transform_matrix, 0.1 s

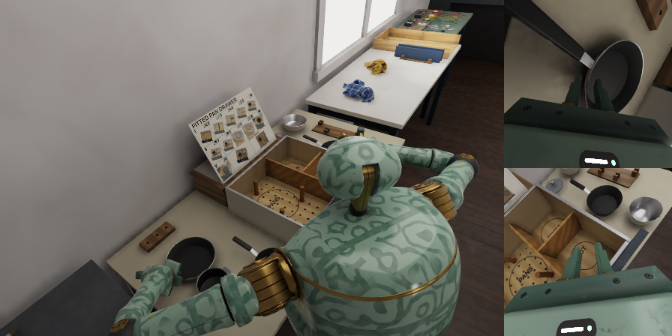R 551 -383 948, 70 -19 -69, -26 -97 0, 26. L 479 431 762, 50 -21 -84, 55 -67 50, 24. Base. Camera -247 376 1768, 72 -29 -63, -43 -90 -8
right matrix: 0.662 -0.261 0.703 0.551 -0.178 -0.965 -0.191 -0.383 0.728 0.001 -0.685 0.948; gripper: 0.026
left matrix: 0.667 0.551 0.502 0.479 0.711 -0.671 -0.208 0.431 0.223 0.496 -0.839 0.762; gripper: 0.024
base: 0.000 0.000 0.000

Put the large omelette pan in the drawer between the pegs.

right matrix: 0.661 -0.261 0.703 0.551 -0.178 -0.965 -0.191 -0.383 0.729 0.001 -0.685 0.948
left matrix: 0.673 0.545 0.500 0.486 0.706 -0.676 -0.213 0.427 0.222 0.496 -0.840 0.748
